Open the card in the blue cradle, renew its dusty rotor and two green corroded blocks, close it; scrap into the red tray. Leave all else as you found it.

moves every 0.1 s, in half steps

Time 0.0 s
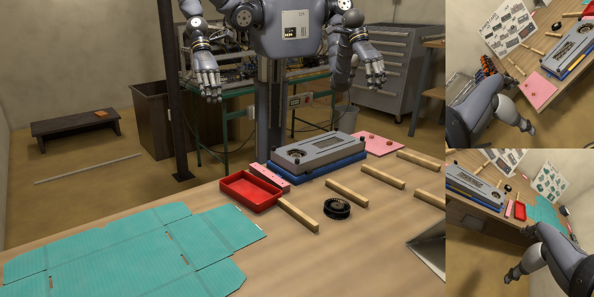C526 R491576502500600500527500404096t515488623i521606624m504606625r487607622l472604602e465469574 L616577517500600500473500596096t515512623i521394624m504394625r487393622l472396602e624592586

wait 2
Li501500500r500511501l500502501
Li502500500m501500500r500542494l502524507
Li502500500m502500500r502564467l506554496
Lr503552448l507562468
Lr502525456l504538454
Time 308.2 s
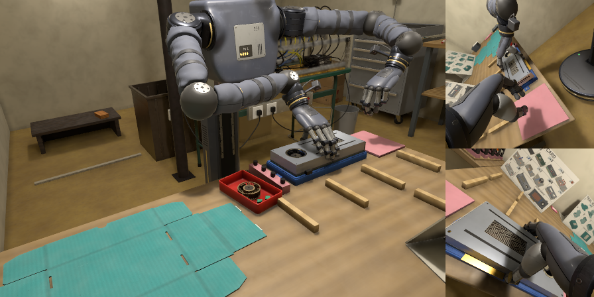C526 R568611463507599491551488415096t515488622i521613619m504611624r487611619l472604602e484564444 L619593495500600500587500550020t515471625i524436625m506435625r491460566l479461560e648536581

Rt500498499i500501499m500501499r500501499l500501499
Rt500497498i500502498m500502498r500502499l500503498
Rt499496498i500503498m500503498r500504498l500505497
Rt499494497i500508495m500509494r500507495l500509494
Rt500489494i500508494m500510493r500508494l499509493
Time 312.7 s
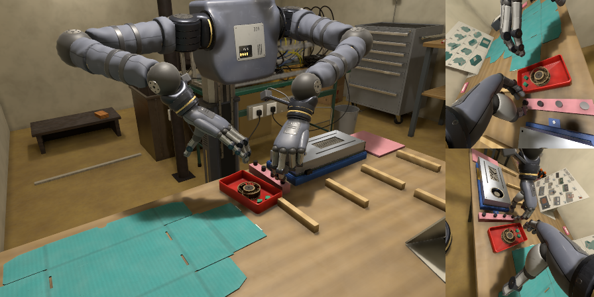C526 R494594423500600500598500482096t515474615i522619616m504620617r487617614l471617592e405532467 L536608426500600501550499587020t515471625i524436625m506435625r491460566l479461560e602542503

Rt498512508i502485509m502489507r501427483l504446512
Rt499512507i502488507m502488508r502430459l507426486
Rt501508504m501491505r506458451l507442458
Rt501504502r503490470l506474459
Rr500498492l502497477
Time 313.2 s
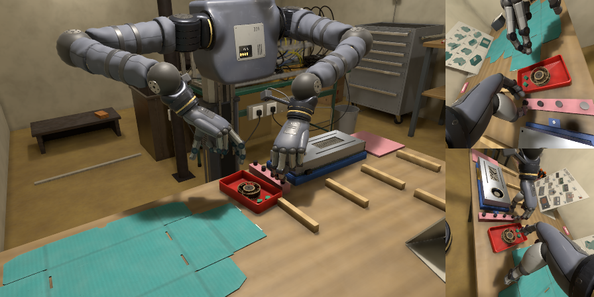C526 R494594423500600500598500482096t515487623i524606624m506607625r490540569l478539564e405532467 L536608426500600501550499587020t515471625i524436625m506435625r491460566l479461560e602542503

Rr500500496
Rl501500497 L500504500
Rr500500498 L500512500
Rr500500499 L499518502e498520503
L500518500498500499500e500526507
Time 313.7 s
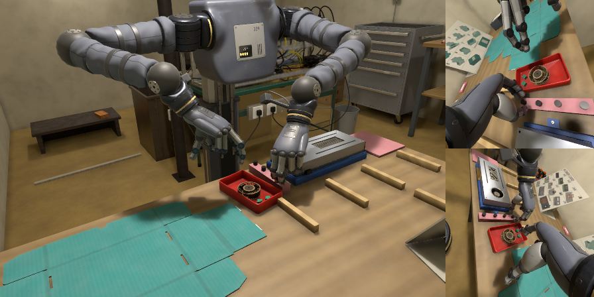C526 R494594423500600500598500482096t515488623i524606624m506607625r490540567l479539560e405532467 L536611426500600501550499587020t515471625i524436625m506435625r491460566l479461560e602544503

L502514501e500522504
hold
L500502500
hold
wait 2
Lt500496500i500503500m500503500
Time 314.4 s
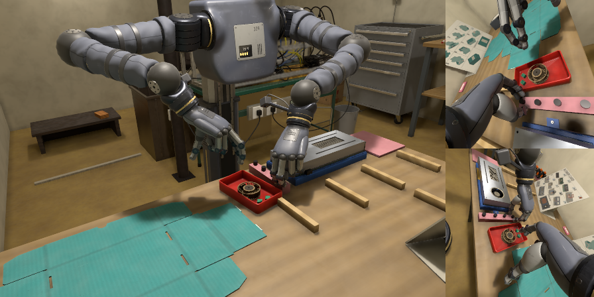C526 R494594423500600500598500482096t515488623i524606624m506607625r490540566l479539560e405532467 L536612426501600500550500587020t515471625i524436625m506436625r491460566l479461560e602547504

Lt500494500i500504500m500505500
Li500504500
Lt500495500i500504500m500505500
Lt500500499i500504500m500505500
Lt500500499i500505500m500505500
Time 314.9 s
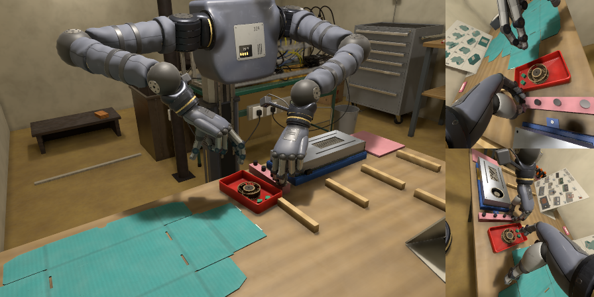C526 R494594423500600500598500482096t515488623i524606624m506607625r490540566l479539560e405532467 L536612426501600500550500587008t515466624i524442625m506443625r491460566l479461560e602547504

Li500505500m500503500
Li500505500m500499500
Li500501500m500501500
Lt501493499i499502499m500504499r500500499l500500499
Lt501489497i499504498m499506498r500500497l500500497
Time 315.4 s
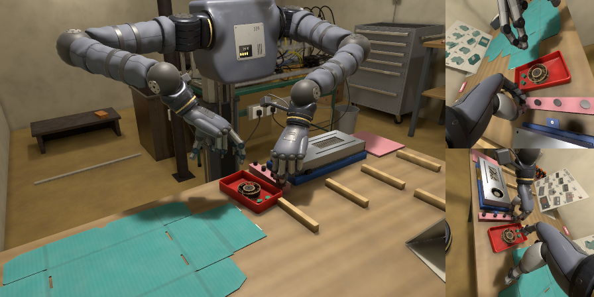C526 R494594423500600500598500482096t515488623i524606624m506607625r490540566l479539560e405532467 L536612426501600500550500587007t515467624i524445626m506444626r491460566l479461559e602547504

Lt501491497i499503498l501500497
Lt501491497i499505498m500505498r500500497
Lt501492498r499500497l501499498
Li499506498l501500498
Lr500500497l500500498
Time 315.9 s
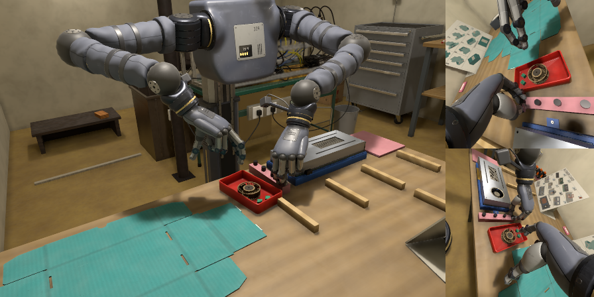C526 R494594423500600500598500482096t515488623i524606624m506607625r490540566l479539560e405532467 L536612426501600500550500587004t515465624i524445625m507446625r490460561l479460555e602547504

Lr500500497l500500498
Rt500505502i500497501m500496500
Rt500514502i500489501m500488500 L500496500r500499497l500499498
Ri500488501 L500490500
Rt500511500i500488500m500489500 L499486502
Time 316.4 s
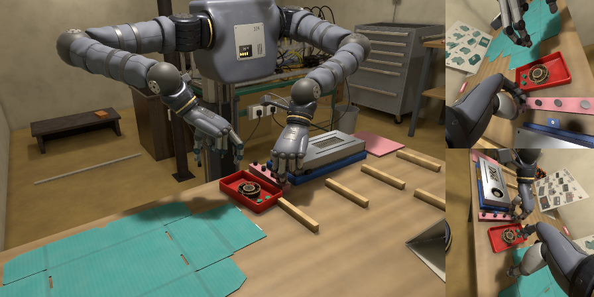C526 R494594423500600500598500482079t515501625i524594626m506596625r490540566l479539560e405532467 L536611426501600500550500587004t515465624i524445625m507446625r490459557l479460552e602547504

Rt500508499i500490500m500488500 L501482503r500499499l500499499
Rt500509500i500489500m500488500 L502464501
Rt500512500i500489500m500488500 L503442502500498500500
Rt500512500i500489500m500488500 L525438516500478500500r499499499l500499499
R502500501500496500500t500510500i500488500m500488500 L553448532500452500500e550458522
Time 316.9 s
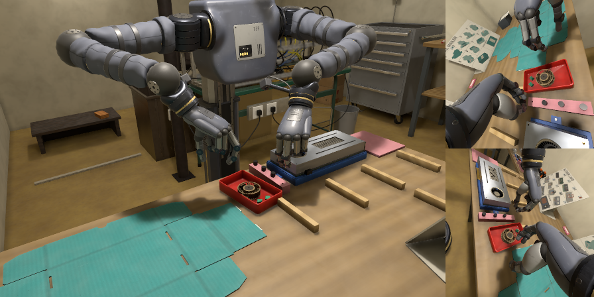C526 R494594422500600500598500483046t515516625i524577626m506577626r490540566l479539560e405532467 L540599428501600500540500592004t515465624i524445625m507446625r490458556l478458551e606541505

R521502508500472500500t500509500i500488500m500488500 L574470547500432500500t501490497r499499499e556470531
R541506514500446500500t500509500i500489500m500489500 L588490556502420501500t501489497i498506498e552486533
R554510515500430500500t500510500i500494500m500494500 L594500557502414501500t501488496m499505497r500499500
R557510515500424500500t500504500i500496500m500496500 L595502556500414500500t501488496i498507498m499506497
R556510516500424500500m500499500 L592502556500414500500
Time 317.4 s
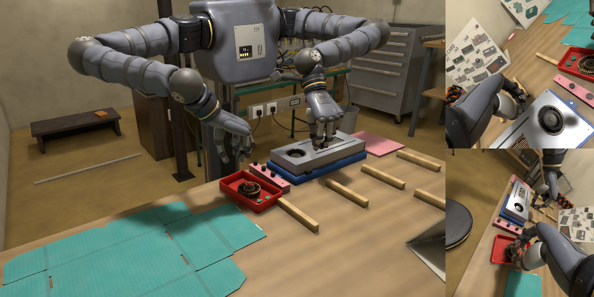C526 R506596426500600500593500537023t515527625i524565626m506565626r490540566l479539560e416536455 L563596443500600499466501594004t515464624i524445626m506446625r490457556l478458551e619537514

R555510518500424500500t500505499i499496499m500496499r500500499l500500499e581512440 L593502559503412499500i498508497e522504521
R554510520500424500500t500502500i500500499m500499500l500500499 L593502559503412499500e520504520
R555508518500424500500i500501500l500500501 L593502559503414499500e521512523
R556510516500424500500l500500501 L590504557503418499500e519514522
R556510516498424499500 L583504552503424499500e516486515
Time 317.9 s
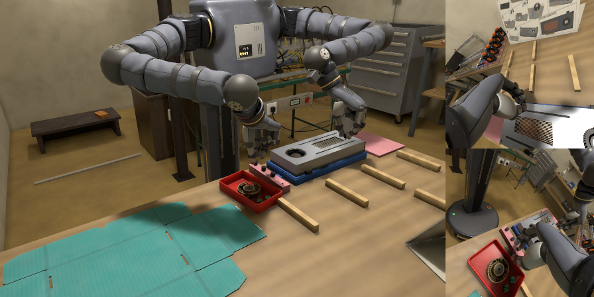C526 R519598431500600500551500586020t515529625i524565625m506564626r490540566l479539560e440539441 L586596457499600499412500548004t515465624i524445625m506446625r490457556l478458551e626540521

R555514518498426499500 L573504546503432499500e516464512
R550518518500432500500 L564502541503440499500e510448506
R535526513500450500500 L551508535503452499500e507456504
R520534506499472502500 L539516525503464499500e505476503
R508532503500488500500 L520520513502480501500t500490497i499506498m500504499e502492501
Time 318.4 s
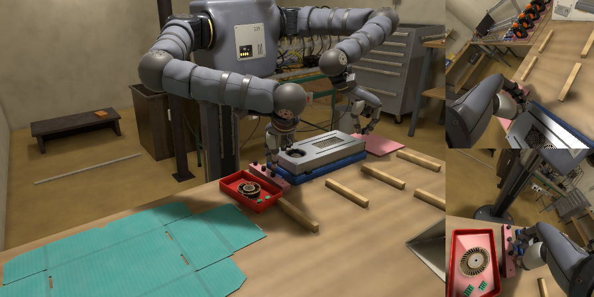C526 R531604434500600500501500600020t515529625i524565626m506564626r490540566l479539560e463543436 L602598467500600500400500500004t515465624i524445625m506446625r490457556l478458551e629530523

R500526500 L504522505t500492498i499505498m500503499
R497516501 L499516502
L498506499501500498500
R500500500 L500500500
hold
hold
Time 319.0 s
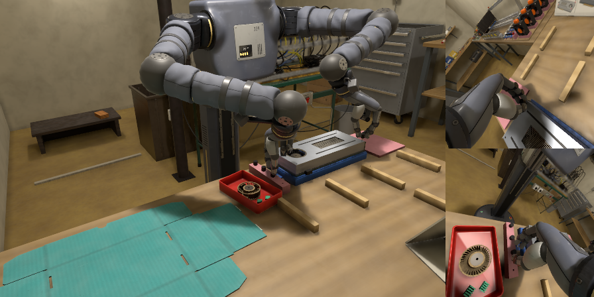C526 R531608434500600500500500600020t515529625i524565626m506564626r490540566l479539560e464545436 L602601468500600500400500497004t515465624i524445625m506446626r490457556l478458551e629531523

L500500500
R500504500
R500514500
R500520500
R501518498
R500512500
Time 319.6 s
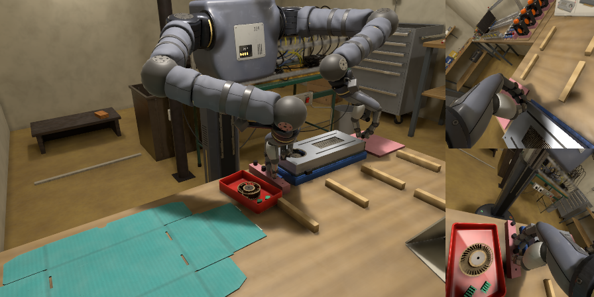C526 R531611434500600500500500600020t515529625i524565626m506564626r490540566l479539560e464546437 L602601468500600500400500497004t515465624i524445625m506446626r490457556l478458551e629531523

R500506500
hold
hold
Rt500505500i500496500m500496500
Rt500507500i500494500m500494500
Ri500494500
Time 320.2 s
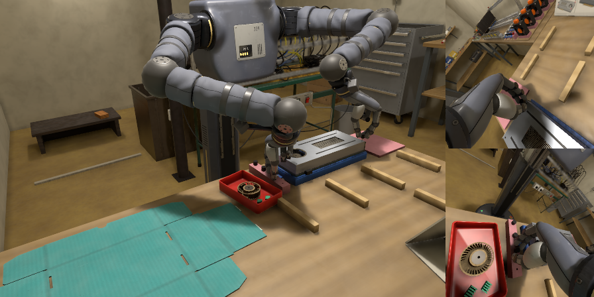C526 R531612434500600500500500600016t515531625i524563626m506562626r490540566l479539560e464547437 L602601468500600500400500497004t515465624i524445625m506446626r490457556l478458551e629531523

Rt500506500i500494500m500494500
Rt500506500i500494500m500494500
Rt500501500i500494500m500497500
Rt500504498i499498499
Rt501510496i499497498m500496497l500500499
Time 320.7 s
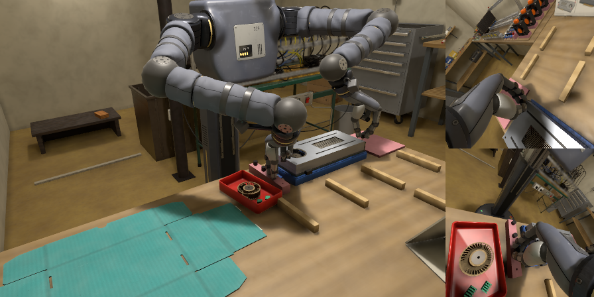C526 R531612434500600500500500600006t515535625i524555626m506556626r490540566l479539560e464547437 L602601468500600500400500497004t515465624i524445625m506446626r490457556l478458551e629531523

Rt501516495i499496498m500494497r500500497l501500497
Rt501512496
Rt501511497r500500497
Rr500500497l501500497
R499500502i498495498
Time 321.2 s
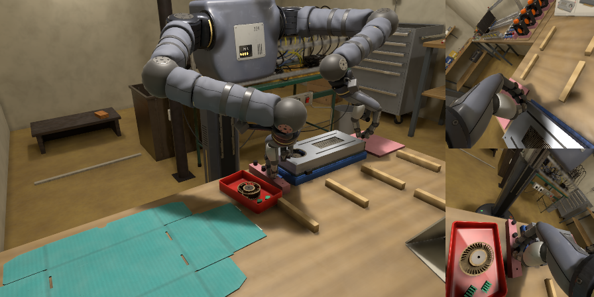C526 R531612434500600500500500600004t515537625i524556626m506556626r490540562l479539557e464547437 L602601468500600500400500497004t515465624i524445625m506446626r490457556l478458551e629531523

hold
Rt501512496m500494497r500500497l500500498
Rl500500498
R500496500r500501497l500500498
R500492500l500501498
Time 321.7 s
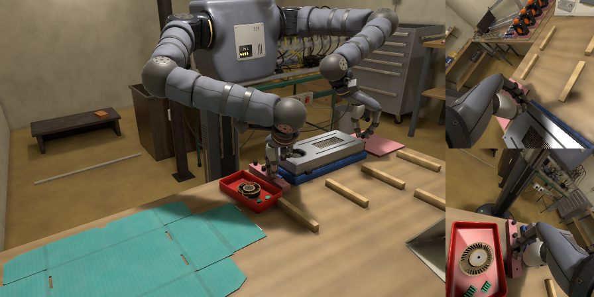C526 R531612434500600500500500600004t515537625i524556626m507556626r491540558l479539553e464547437 L602601468500600500400500497004t515465624i524445625m506446626r490457556l478458551e629531523

R499486502
R499482502
R500460500r499501499l500501499
R503438499498496499500
R519436500497468501500e535468494
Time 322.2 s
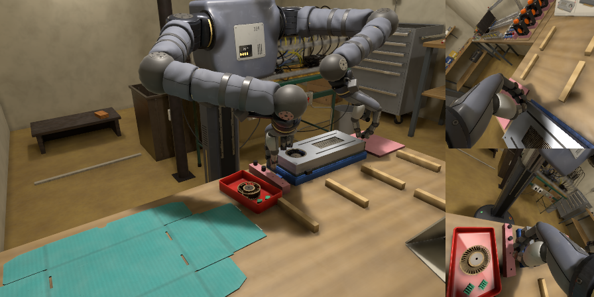C526 R531603434500600500499500600004t516537625i524556626m507556626r490541556l478541551e463543436 L602601468500600500400500497004t515465624i524445625m506446626r490457556l478458551e629531523

R538452503499436502500t500512496r500502499l500501500e584472494
R553474505502418501500t500513496i499494498m499493496e609474500
R558492506502412501500t500514495m499492496e616460507
R553506503500414500500e606456515
R541512502498424499500e584478518
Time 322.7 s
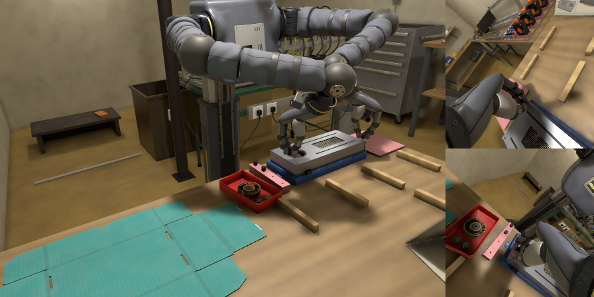C526 R544597435500600500433500574003t515537624i524556626m506556626r490543556l478542551e490534437 L602602468500600500400500497004t515465624i524445625m506446626r490457556l478458551e629531523

R525520502498454499500i498493497e551500513
R509526501500482500500
R500518500 Lt501491497
hold
hold
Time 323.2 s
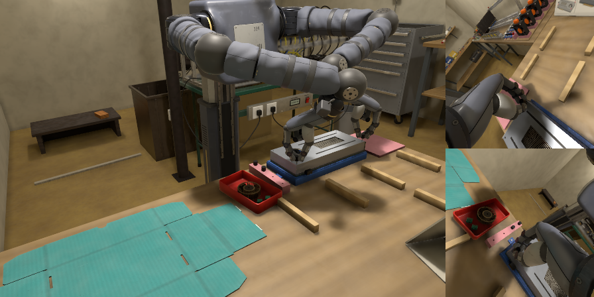C526 R547602435500600500419500558003t515537624i524556625m506556626r490543556l478542551e496535439 L602601468500600500400500497004t515465624i524445625m506446626r490457556l478458551e629531523

hold
R500500500t501515495 L499500502
R500502500 L497504501t501490497i499506498m500504498
R499506502 L497508501
R499508502m500492496 L498508499
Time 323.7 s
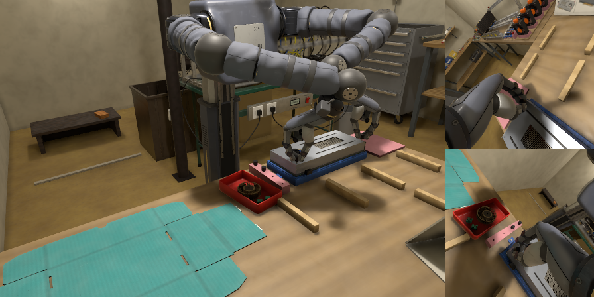C526 R547602435500600500419500559003t515537624i524556625m506556626r490543556l478542551e496535439 L602602468500600500400500497004t515465624i524445625m507446626r490457556l478458551e629532523

R500508500 L500508500i498506498
R500506500 L500508500
R500506500
Lt502488496i498507497m499505497
R499504502 Lt502487495m499506497
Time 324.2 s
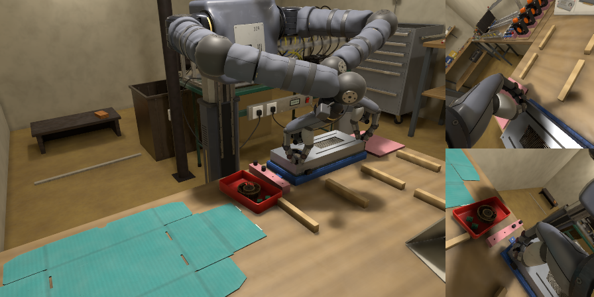C526 R547604435500600500419500559003t515537625i524555625m507555625r490543556l478542551e496536439 L602603468500600500400500497004t515465624i524445625m506446625r490457556l478458551e629532522

Lt502486495i498508497
hold
hold
L499504502
hold
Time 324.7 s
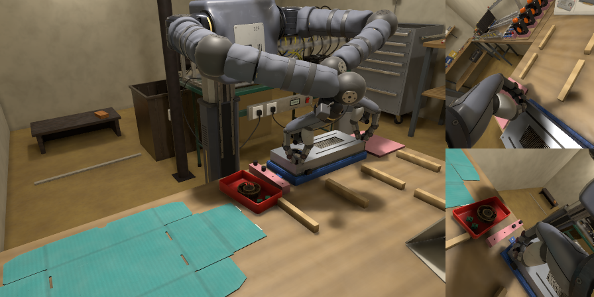C526 R547604435500600500419500559003t515537625i524555625m507555625r490543556l478542551e496536439 L602603468500600500400500497003t515464624i523445625m506446625r490457556l478458551e629532522

hold
hold
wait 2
L501506503
hold
hold
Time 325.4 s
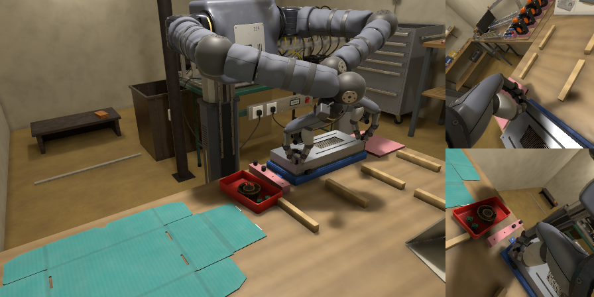C526 R547604435501600500419500559003t515537625i524555625m507555625r490543556l478542551e496536439 L602603468500600500400500497003t515464624i523445625m506446625r490457556l478458551e629532523

hold
hold
L500496500
L500492500
R499504502t501517494i499495498m499493497 L500494500t501489497i499508497m500504498
L498496499t500491498i499507498m500503499
